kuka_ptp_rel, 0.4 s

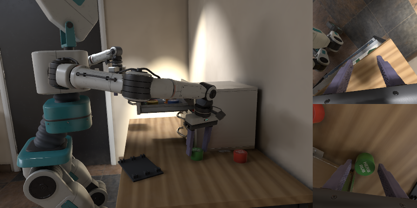R joints 81 49 -91 71 -81 78 101, 536 -318 37, -4 20 -98, -99 -16 0, 70. L joints 109 79 -90 127 -76 102 6, 330 329 210, 0 0 -100, 70 72 0, 64. Torso joints 290. Base. Camera 110 -1110 417, 30 93 -20, 95 -31 -4

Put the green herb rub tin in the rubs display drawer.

R: PTP_REL {A1 -0.26, A2 -0.06, A3 -0.02, A4 -0.15, A5 -0.06, A6 -0.25, A7 -0.13}
R: GRIP(45.7)
